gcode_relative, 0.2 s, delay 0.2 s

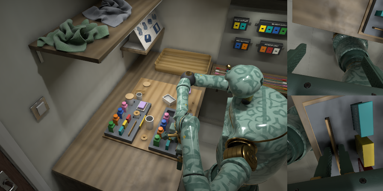R 373 69 57, 0 -1 -100, 100 0 0, 15. L 318 266 230, 0 0 -100, 0 -100 0, 110. Base. Camera 267 797 1058, 29 -68 -67, -93 -37 -3

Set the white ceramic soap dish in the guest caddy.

T1 G91 G1 X9.3 Y-18.4 Z35.2 A0.0 B0.0 C3.3 S18.1
